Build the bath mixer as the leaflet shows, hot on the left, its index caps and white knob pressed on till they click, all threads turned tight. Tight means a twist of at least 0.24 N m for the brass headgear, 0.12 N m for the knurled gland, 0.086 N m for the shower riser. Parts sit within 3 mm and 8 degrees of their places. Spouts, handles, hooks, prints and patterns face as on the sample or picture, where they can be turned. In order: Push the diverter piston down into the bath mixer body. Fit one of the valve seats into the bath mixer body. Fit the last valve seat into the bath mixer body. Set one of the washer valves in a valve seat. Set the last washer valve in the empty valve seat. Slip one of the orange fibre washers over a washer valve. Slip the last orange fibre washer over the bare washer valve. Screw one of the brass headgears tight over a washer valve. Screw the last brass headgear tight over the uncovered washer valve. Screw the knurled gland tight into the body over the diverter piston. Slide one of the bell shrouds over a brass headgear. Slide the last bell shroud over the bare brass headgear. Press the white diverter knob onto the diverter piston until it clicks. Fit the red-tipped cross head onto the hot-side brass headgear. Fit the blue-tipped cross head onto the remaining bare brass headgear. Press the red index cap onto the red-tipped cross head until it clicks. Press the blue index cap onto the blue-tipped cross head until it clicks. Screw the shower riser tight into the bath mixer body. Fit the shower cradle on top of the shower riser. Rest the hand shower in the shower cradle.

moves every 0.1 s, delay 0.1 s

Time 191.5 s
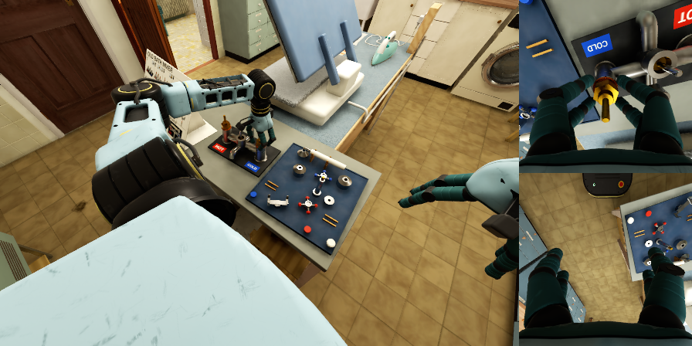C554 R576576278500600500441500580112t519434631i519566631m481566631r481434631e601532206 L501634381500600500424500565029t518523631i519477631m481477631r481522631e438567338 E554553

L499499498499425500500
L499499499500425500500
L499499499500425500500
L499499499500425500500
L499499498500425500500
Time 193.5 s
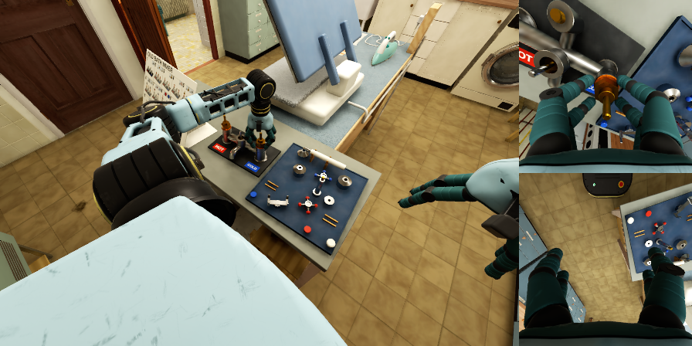C554 R576576278500600500441500580112t519434631i519566631m481566631r481434631e601532206 L500634381500600500599500489029t518523631i519477631m481477631r481522631e440579335 E554553

hold
Lt500489500i500510500m500511500r500494500
Li500511500
Lt500494500m500507500r500494500
Lt500495499m500505500r500494500
Lt500497499i500502500m500501500r500498500
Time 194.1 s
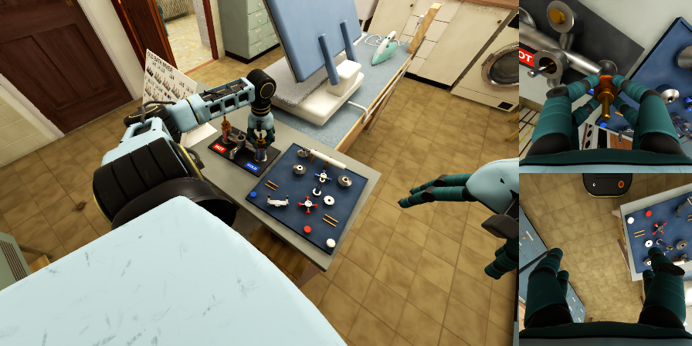C554 R575577278500600500441500580112t519434631i519566631m481566631r481434631e601532206 L501634381500600500599500489014t518516632i519485632m481486631r481517631e440579334 E554553

Lt500491497i500509497m500509497r500491497
Lt500486494i500517492m500517492r500484492
Lt500482492i500523488m500522489r500479489
L499499498501511500500t500485493i500521489m500519490r500483491
L499498497501533500500t500490496i500514494m500512494r500490495
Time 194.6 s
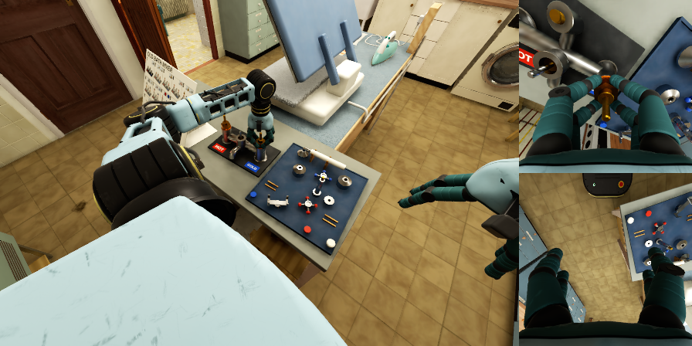C554 R575577278500600500441500580112t519434631i519566631m481566631r481434631e601532206 L501634381500600499599500489008t519512631i519488630m481491630r481511629e440579334 E554553

L499498498501555500500
L499498498500568500500t499489495i500516492m500513493r500488494
L499498498500574500500t499487495i500518491m500515492r500485493
L499498497500575500500t499486494i500520490m500517491r500483492
L499498497500575500500
